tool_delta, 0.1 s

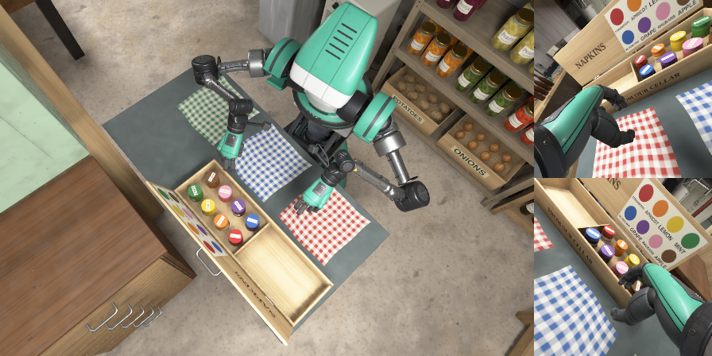R -60 1148 521, 4 100 -6, -41 -4 -91, 48, tips 15 15 124, 24 78 125, 6 78 126, -10 40 66, -21 39 60. L 183 1140 364, -14 99 -6, 63 13 77, 47, tips 15 -16 124, 24 -76 125, 6 -79 125, -10 -40 66, -22 -39 60. Base. Camera 1264, 4 93 37, 100 -5 0

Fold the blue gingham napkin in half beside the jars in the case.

R519481503500503513499t500500500i500501500m500500500r500499499l500500499 L543506512493503504497t500498500i500500500m500501500r500499500l500500500 B500500500
